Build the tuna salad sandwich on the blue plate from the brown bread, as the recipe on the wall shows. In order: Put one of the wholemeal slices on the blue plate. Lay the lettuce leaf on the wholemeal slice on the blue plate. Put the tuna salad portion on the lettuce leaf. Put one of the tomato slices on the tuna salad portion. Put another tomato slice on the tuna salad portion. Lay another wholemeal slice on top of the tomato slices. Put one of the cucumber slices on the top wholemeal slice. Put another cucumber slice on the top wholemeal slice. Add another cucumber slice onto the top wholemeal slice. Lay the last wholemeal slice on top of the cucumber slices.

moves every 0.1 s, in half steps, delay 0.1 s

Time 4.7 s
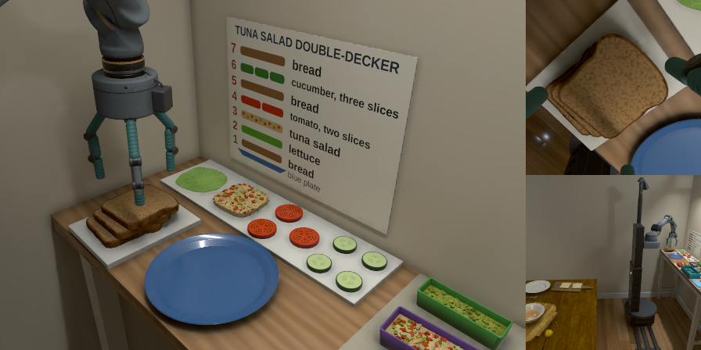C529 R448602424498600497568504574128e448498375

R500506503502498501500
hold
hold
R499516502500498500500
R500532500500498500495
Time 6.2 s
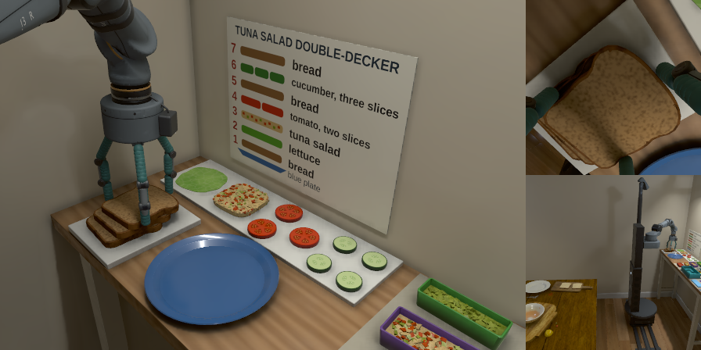C529 R448613425497600496565505576106e449508378

hold
R499500502500500500497
hold
R500502500500500500490
hold
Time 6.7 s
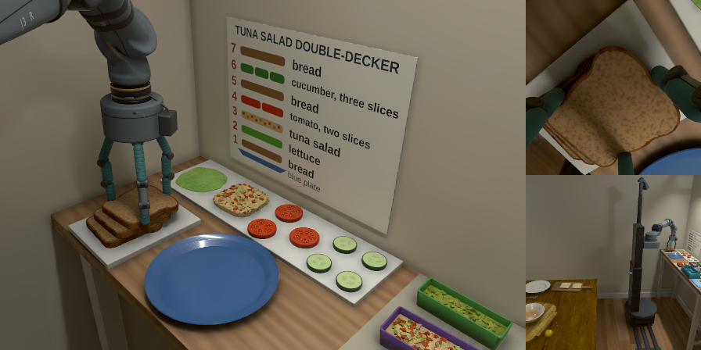C529 R448613425497600496565505576097e449508378

R500504500500500500490
R500502500500500500490
hold
hold
hold
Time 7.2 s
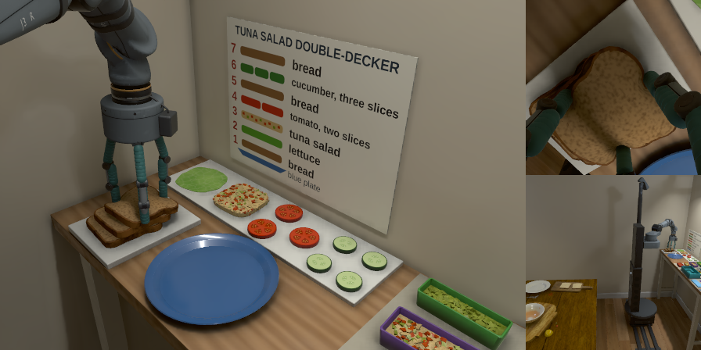C529 R448613425497600496565505576083e449508378

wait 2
R500484500
R503468497
R519460482502492501500
R538460462503484500500
R557474444501478498500
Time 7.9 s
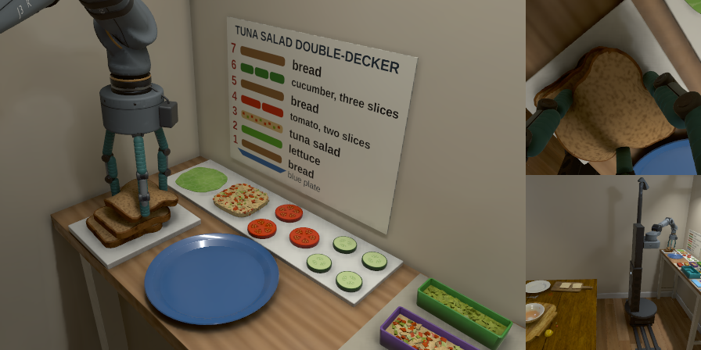C529 R449607424497600496563505578082e450501377

R566490433501474498500
R573500428501470498500
R573502425501470498500
R571504424501472498500
R570508426500474497500
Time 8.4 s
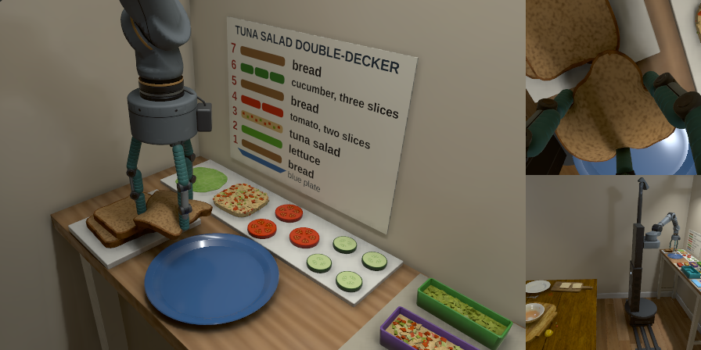C529 R467604406498600499541501591082e461485369

R565522432500480497500
R553532442500488497500
R538530459498494499500
R523524477
R509514489
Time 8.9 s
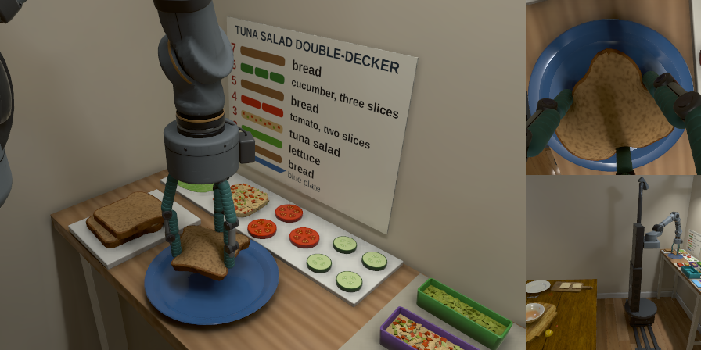C529 R483610389499600500525500597082e475483365

R503504497
hold
hold
R498514499
R497528497
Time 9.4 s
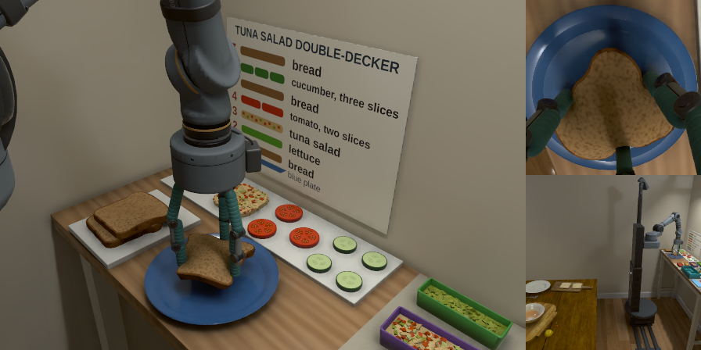C529 R484611388500600500526500597082e475483366

R497534497
R497532497501500498510
R498522496
R500510497500500500521
R502504501
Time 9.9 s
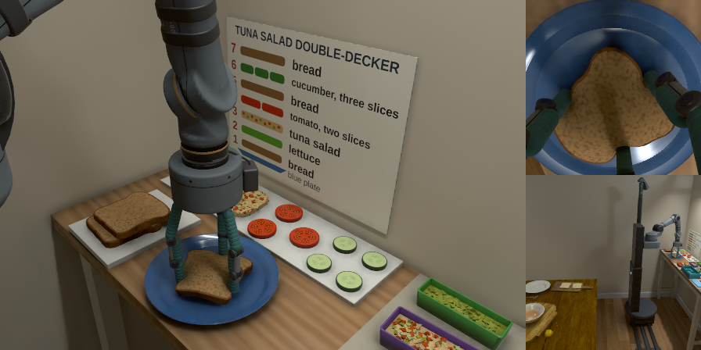C529 R483619387500600500525500597091e476490368

R502504501500500500520
R500506500
R500506500500500500516
R500506500
R500506500
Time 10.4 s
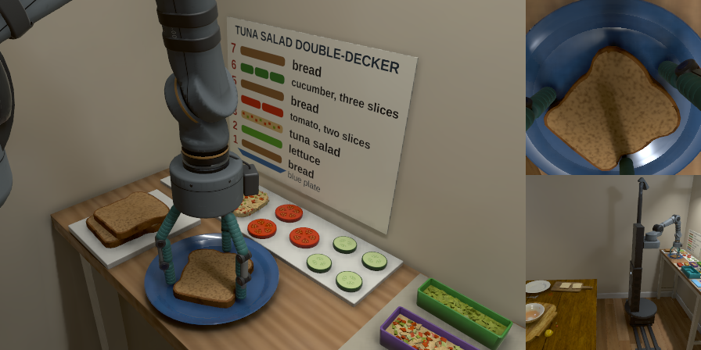C529 R483621387500600500526500597118e476491369

R500504500
R500502500
hold
hold
R500480500
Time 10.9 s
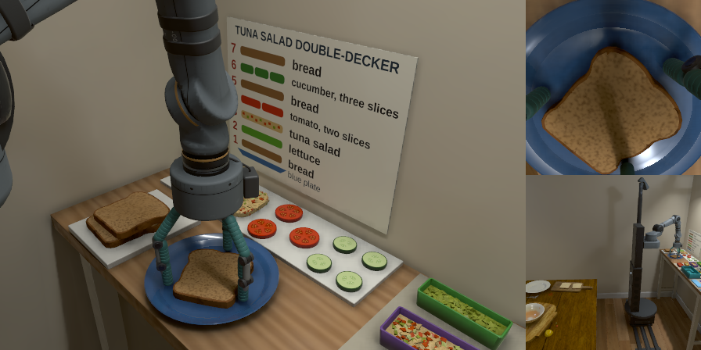C529 R483622387500600500526500597124e476492369

R499458502501500498495
R497432513507500498500
R491418529513502498483
R484428549521502494500
R478450565528502490480
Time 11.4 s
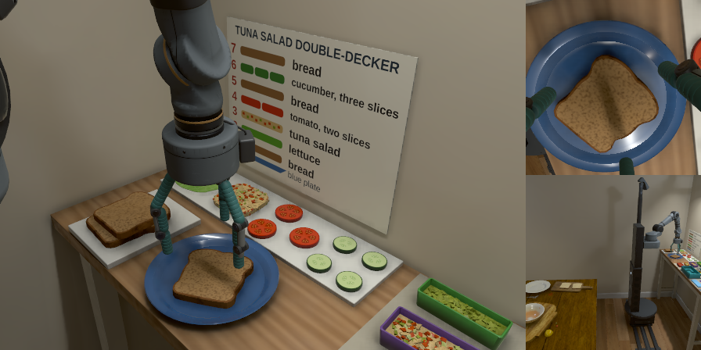C529 R482606392502600508526492596112e473480364

R475470574533504489500
R474482576535504491481
R477488572533502489500
R475492571535502488480
R474494573536504489500
